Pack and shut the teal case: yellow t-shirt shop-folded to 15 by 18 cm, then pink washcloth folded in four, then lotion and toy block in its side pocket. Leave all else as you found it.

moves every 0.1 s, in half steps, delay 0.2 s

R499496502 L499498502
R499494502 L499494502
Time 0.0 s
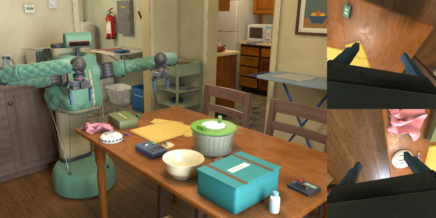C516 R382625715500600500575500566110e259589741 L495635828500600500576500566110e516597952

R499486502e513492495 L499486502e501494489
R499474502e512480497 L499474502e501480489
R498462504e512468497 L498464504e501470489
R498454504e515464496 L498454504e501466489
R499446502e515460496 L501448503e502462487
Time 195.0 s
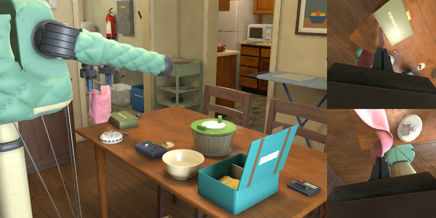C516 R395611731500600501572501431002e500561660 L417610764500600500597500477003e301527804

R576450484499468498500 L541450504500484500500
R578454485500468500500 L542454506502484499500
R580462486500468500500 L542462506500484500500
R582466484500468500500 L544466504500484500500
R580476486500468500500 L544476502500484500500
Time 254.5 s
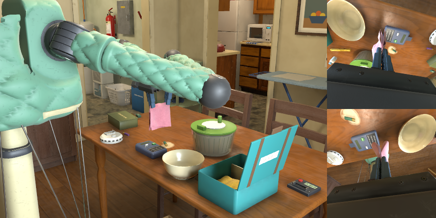C516 R504609641486598489560500420003e539564525 L486608628513599510440500580004e439552741

B504451500
B505449500
B505448499
B504448499
B504448500
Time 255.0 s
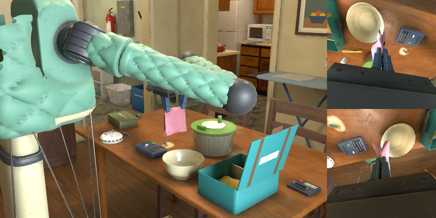C516 R523609621486598490560500420003e560564502 L506608608513599510440500580004e461552719

B505447500
B505448500
B505447500
B504450499
B504451499
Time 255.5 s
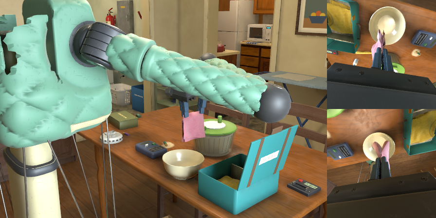C516 R542609601486598490560500420003e578564483 L525608588513599510440500580004e480552699

B504455500
B504458500
B504461500
B503464500
B503467500
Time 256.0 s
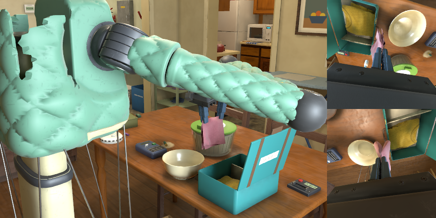C516 R559609583486598490560500420003e595564466 L542609570513599511440500580004e496552682

B502472499
B502476499
B502481500
B501485500
B501490500
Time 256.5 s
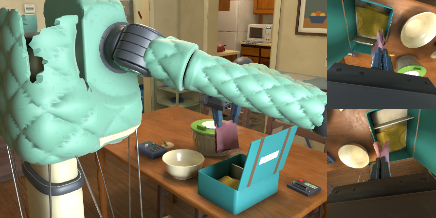C516 R570609572486598490560500420003e605564455 L552609559513599511440500580004e506552672

hold
hold
hold
hold
hold
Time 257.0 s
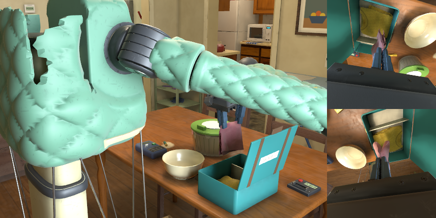C516 R572609570486598490560500420003e606564454 L554608557513599510440500580004e508552670

hold
hold
hold
hold
E496500
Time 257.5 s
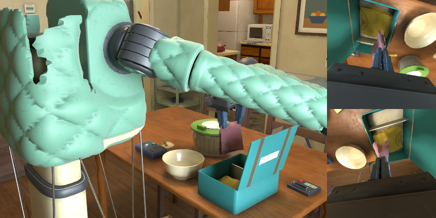C516 R572609569486598490560500420003e606564453 L555609556513599510440500580004e508552670

E478501
E447503
E412505
E384507
E371508
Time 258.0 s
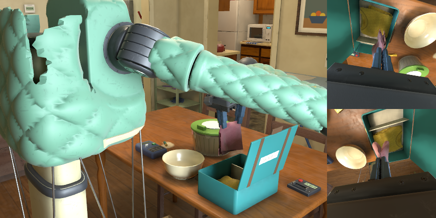C516 R572609570486598490560500420003e606564453 L554608557513599510440500580004e508552670

E374508
E393507
E426505
hold
hold
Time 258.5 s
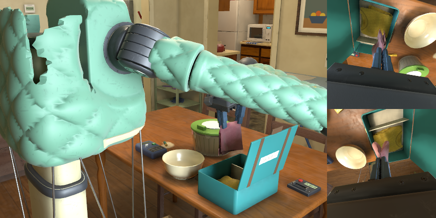C516 R572609570486598490560500420003e606564453 L555608557513599510440500580004e508552670

hold
hold
hold
hold
hold
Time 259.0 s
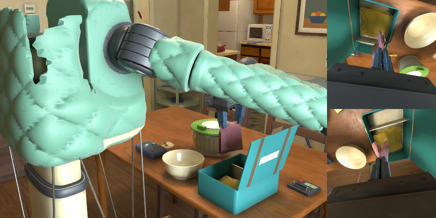C516 R572609570486598490560500420003e606564453 L555608557513599510440500580004e508552670

R500502486496500498500 L500502488496500498500
R504506472492500494500 L504506472492500494500
R508512458490500490500 L506514456488500490500
R511516450486500488500 L511518448486500488500
R513520448484500488500 L511522448484500488500
R510522456484500488500 L513524452484500488500
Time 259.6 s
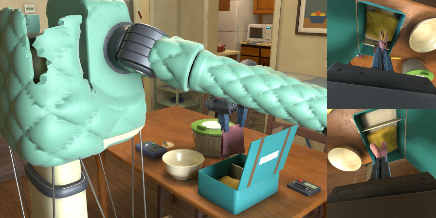C516 R574612562492598483560491420003e605563449 L557612549519598503440509580004e509558666

R510526464486500488500 L510528462484500488500e494538490
R510526470486500490500 L510528470486500490500
R512532472488500492500 L510532474488500492500
R510536476490500492500 L508536474490500492500
R508536478492500492500e502492498 L508536476492500492500
